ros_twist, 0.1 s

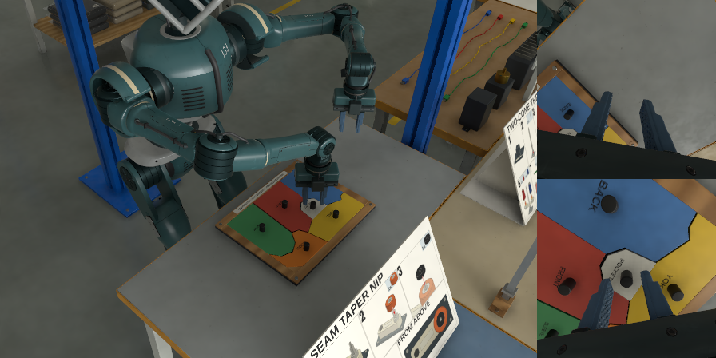R 435 71 44, 0 0 -100, 72 69 0, 35. L 385 292 142, 0 0 -100, 77 64 0, 36. Base. Camera 975 -751 1072, -47 54 -70, 75 66 2

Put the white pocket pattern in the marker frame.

right_twist: {linear: {x: -0.003, y: -0.003, z: 0.054}, angular: {x: 0.00, y: 0.00, z: 0.00}}
right_gripper: {position: 0.035}
left_twist: {linear: {x: 0.000, y: 0.000, z: 0.000}, angular: {x: 0.00, y: 0.00, z: 0.00}}
left_gripper: {position: 0.036}
cmd_vel: {linear: {x: 0.000, y: 0.000}, angular: {z: 0.00}}
